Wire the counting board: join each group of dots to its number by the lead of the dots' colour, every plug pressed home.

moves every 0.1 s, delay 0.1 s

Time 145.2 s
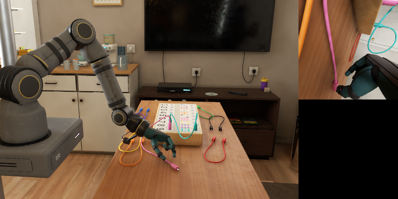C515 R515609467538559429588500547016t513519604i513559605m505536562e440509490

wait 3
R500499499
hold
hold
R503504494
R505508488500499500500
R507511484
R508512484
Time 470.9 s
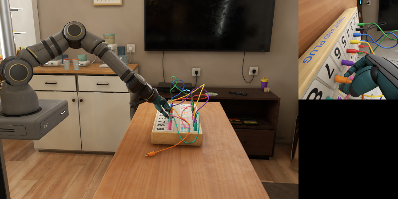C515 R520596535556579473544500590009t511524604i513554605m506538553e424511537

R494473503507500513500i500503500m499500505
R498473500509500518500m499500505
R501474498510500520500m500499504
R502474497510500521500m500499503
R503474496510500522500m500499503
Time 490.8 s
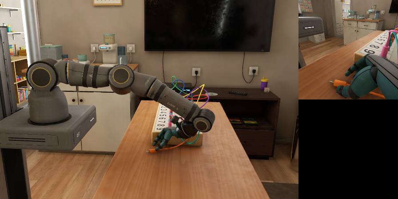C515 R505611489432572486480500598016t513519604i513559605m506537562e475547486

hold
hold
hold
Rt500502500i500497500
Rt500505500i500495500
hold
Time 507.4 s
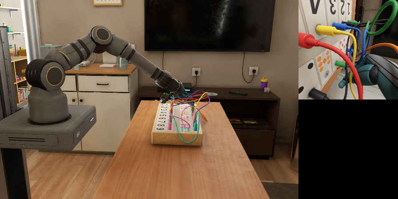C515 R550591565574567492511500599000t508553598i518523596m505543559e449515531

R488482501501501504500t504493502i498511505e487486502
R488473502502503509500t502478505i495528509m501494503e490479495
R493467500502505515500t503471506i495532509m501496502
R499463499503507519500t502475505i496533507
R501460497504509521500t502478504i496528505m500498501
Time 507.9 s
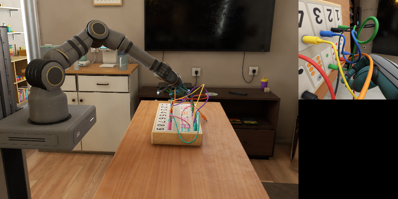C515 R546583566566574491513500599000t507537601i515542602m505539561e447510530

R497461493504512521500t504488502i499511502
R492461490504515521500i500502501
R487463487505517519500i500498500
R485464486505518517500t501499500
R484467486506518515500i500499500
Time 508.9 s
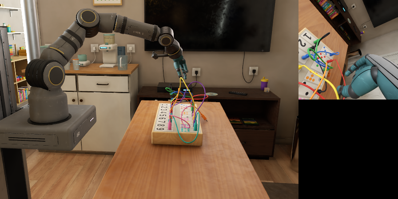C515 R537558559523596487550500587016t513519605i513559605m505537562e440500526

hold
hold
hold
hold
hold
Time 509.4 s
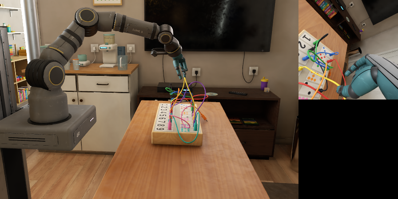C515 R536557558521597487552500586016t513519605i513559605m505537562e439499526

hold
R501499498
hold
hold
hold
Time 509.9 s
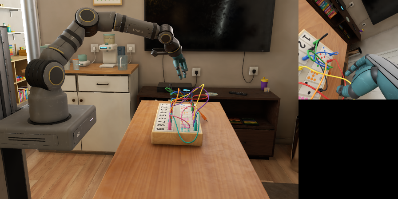C515 R536557558521597487552500586016t513519605i513559605m505537562e439499526

hold
hold
hold
B500501500
B500505500
B500513500
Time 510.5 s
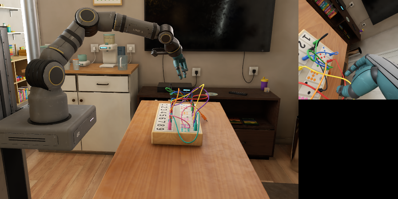C515 R537557558521597487552500586016t513519605i513559605m505537562e439499526

B500522500
B500530500
R500500501 B500538500
B500546499
B500553499
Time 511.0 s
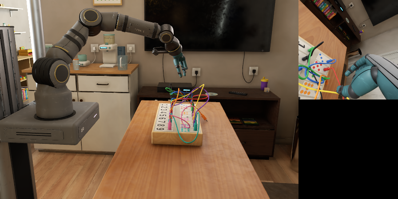C515 R538557571521597487552500586016t513519605i513559605m505537562e441499537

B499559499
B499564500
B499569500
B500572500
B500575499
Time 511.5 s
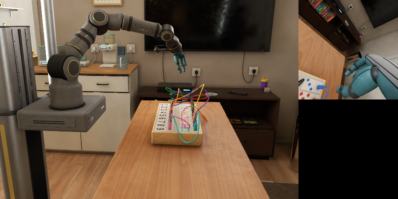C515 R541557606521597487552500585016t513519605i513559605m505537562e444499574

B500577499
B500578499
B499578499
B499576499
B499574500
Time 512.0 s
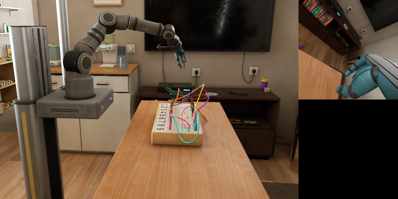C515 R545557640521597486552501585016t513519605i513559605m505537562e448499605

B500571500
B500567500
B500562499
B500556499
B500549499
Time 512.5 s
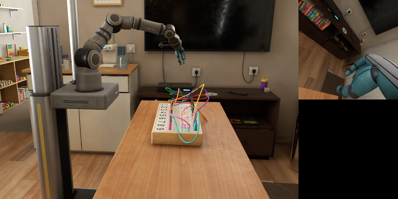C515 R549557674521597486552501585016t513519605i513559605m505537562e451499639

B500542500
B500534500
B500526500
B500518500
B500510500
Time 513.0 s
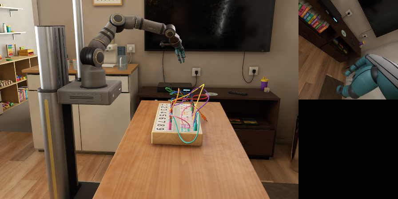C515 R551557691521597486552501585016t513519605i513559605m505537562e453499659

hold
hold
hold
hold
R501501493500505501500
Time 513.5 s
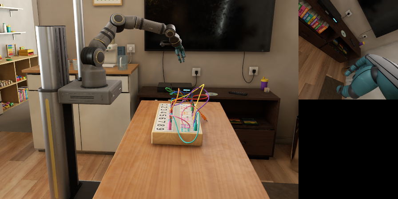C515 R551557693521597486552500585016t513519605i513559605m505537562e454499662

R503502486501511501500
R504503478501517501500
R506504473502521502500
R506505470502524502500
R506506469502525502500
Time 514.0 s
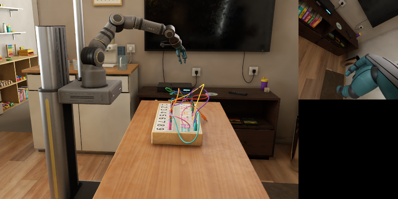C515 R552558686517597484567500574016t513519605i513559605m505537562e453498662

R506506468502526502500
R506505468502525501500
R506505468503525501500e499510511
R507506468503525501500e500512511
R506506468503525501500
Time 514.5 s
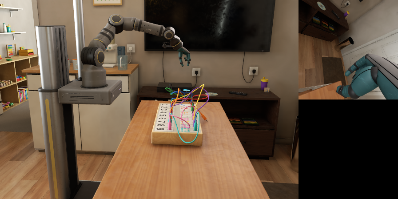C515 R555561673508598484590500544016t513519605i513559605m505537562e451501666

R506506468503526501500
R506505467502526501500
R506505467502526500500
R506506468503525500500
R506506468503525500500
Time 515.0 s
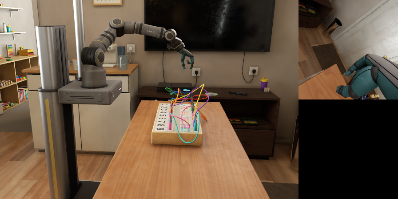C515 R557563662502599485599500513016t513519605i513559605m505537562e453505669

R506506468503525500500
R506506467503525500500
R505506468503525499500
R505506467503525499500e513521504
R505506468502525499500
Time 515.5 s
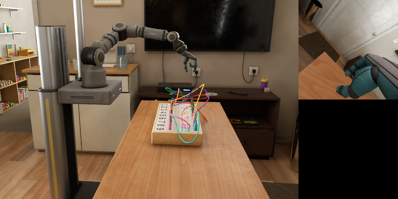C515 R559566649498599490598500479016t513519605i513559605m505537562e456511670

R506506468502525499500
R506505468502526499500
R505506467503526498500
R505505467503526498500
R505506467502525498500
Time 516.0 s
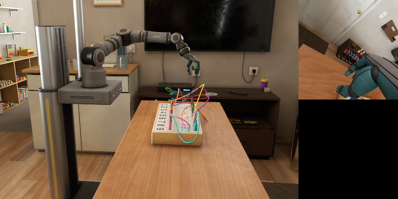C515 R561568637496600495584500446016t513519605i513559605m505537562e462519671

R505506468502525498500
R505506468502525498500
R505506468502525498500
R505507467502525498500
R505511465501525497500
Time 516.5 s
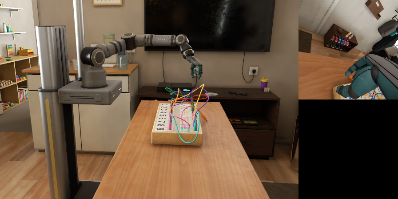C515 R563570625498600499561500421016t513519605i513559605m505537562e470525666

R505517463501525497500
R505526460501525497500e521525478
R506533457501525496500
R506539455501525496500
R506540454501525496500
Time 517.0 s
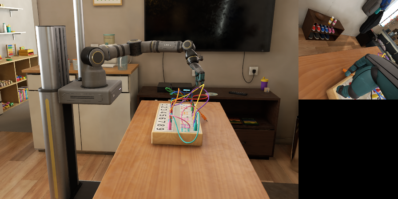C515 R566579610502600500530500405016t513519605i513559605m505537562e478533658

R504540452501524496500
R503539449501521497500
R500533448500516497500
R497526449
R495519454500505499500
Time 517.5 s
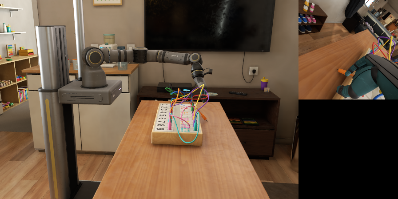C515 R567595591506600500501500400016t513519605i513559605m505537562e486543642

R495514460
R495512468
R496509476
R497506485
hold
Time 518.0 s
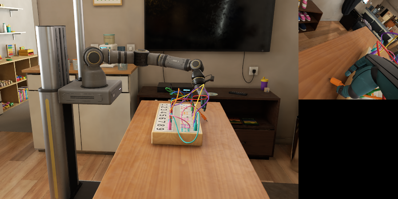C515 R565600576507600500498500400016t513519605i513559605m505537562e488545633

hold
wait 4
R500499501
hold
hold
hold
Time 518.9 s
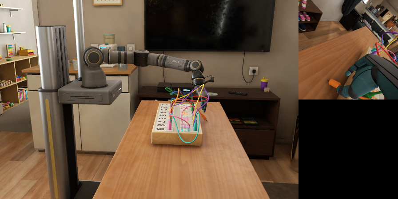C515 R565601576507600500498500400016t513519605i513559605m505537562e488546633

hold
R499507499500501500500
R499514498500503500500
R499520498500504500500
R499521498500504499500
R499518498
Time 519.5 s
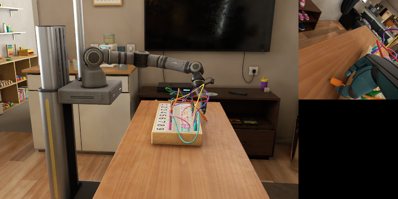C515 R565604576507600499496500400016t513519605i513559605m505537562e488547632

R499514499
R500508500501501500500
hold
hold
R500500499500500500500
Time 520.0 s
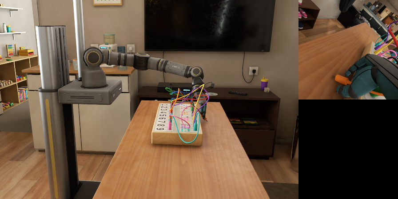C515 R565609575507600500493500400016t513519605i513559605m505537562e488550630

hold
hold
hold
Rt500506500i500495500
hold
Rt500506500i500494500
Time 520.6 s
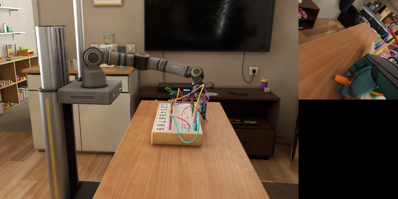C515 R565609575507600500493500400012t513522605i513557606m505537562e488550630

Rt500505500i500494500
Rt500505500i500494500
Rt500505500i501494500
Rt500501499i500497499
Rt501508497i502491497m500500499
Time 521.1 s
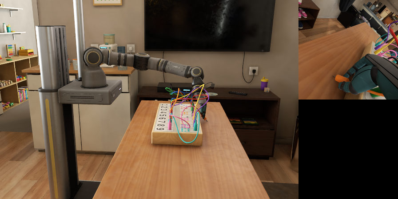C515 R565609575507600500493500400003t513528605i513551606m505537562e488550630

Rt501515494i502485494m500500497
Rt502520492i503482492
Rm500500497
Rt502518493m500500497
hold
Ri503482492m500500497
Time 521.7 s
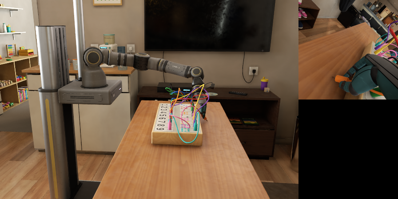C515 R565609575507600500493500400001t513529604i513549605m505537558e488550630

hold
hold
R499498500t505517494i496483492m500500498
R499496499t505516494i494486494m500500498
R500492500t506517494i497484493m500500498e499500503
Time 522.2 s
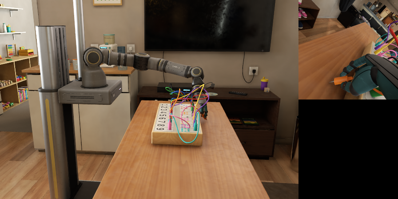C515 R565609575507600500493500400000t509531603i520547605m505537555e488550630

R500486499
R500486499
R500489499
hold
hold
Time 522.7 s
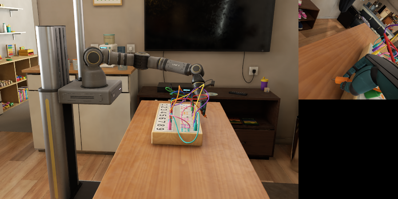C515 R565605575507600500493500400001t510529604i513549605m505537553e488549631

hold
hold
R500485500500498502500
R500472499500495503500t504517494i503483493
R500462498500489506500
R500464497500484508500t504516494
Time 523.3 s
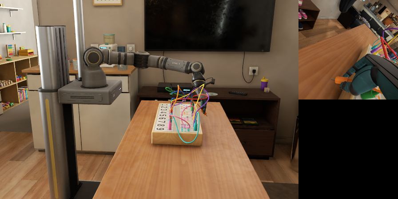C515 R565602575506600500495500400001t510530604i515549606m505537553e489547631

R500471496499480509500
R500477495499479510500t506515495
R500482495498478510500t506515495
R500484495498478510500
R499487495497478510500
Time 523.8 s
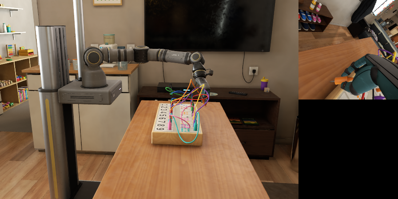C515 R565590574494600499520500402000t509531604i518548606m505537553e489540633

R498490495496478510500
R497494494495478510500e499498508
R496497494495478510500e498497509
R496498493494479510500e497497509
R495499493494479510500e498497509
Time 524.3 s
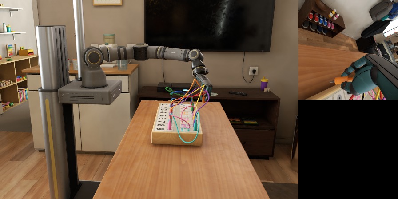C515 R564586571481597488551500414000t509531604i518548606m505537553e488537636

R495499493493479510500
R495499493492479509500
R494500494491479508500
R493501495491479508500
R490503495491478508500
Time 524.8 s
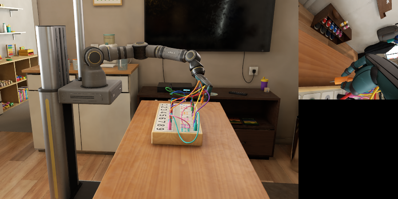C515 R562586568475592472574500433000t509531604i518548606m505537553e486535640

R488504496490479507500
R487505497490479506500
R486505497490480505500
R486505497491482505500
R486505498492484504500
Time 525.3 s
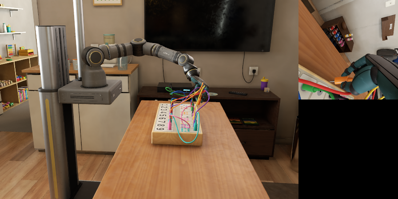C515 R558587567477586454589499454000t509531604i518548606m505537553e484531646

R487506499493486503500
R487507499494488502500
R488508499495491502500
R490507500496493502500
R493505500
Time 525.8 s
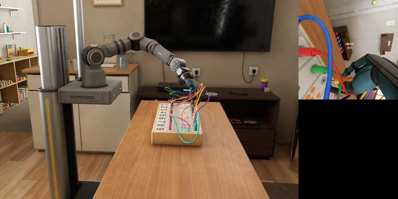C515 R553590566484580442596499472000t509531604i518548606m505537553e481523648

hold
hold
hold
hold
hold
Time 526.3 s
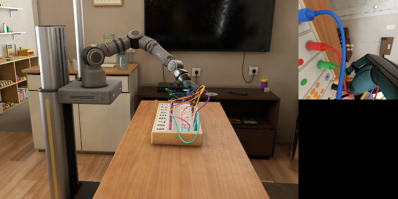C515 R551591566485578440597500476000t509531604i518548606m505537553e480521648

hold
R500500499
hold
hold
hold
hold
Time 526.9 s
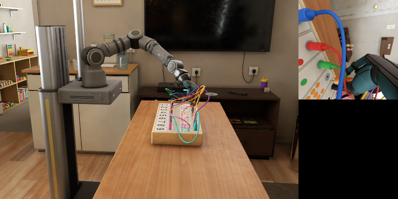C515 R551591566485578440597500476000t509531604i518548606m505537553e481521648

hold
hold
hold
hold
R500500498502501497500
R500500497504502495500
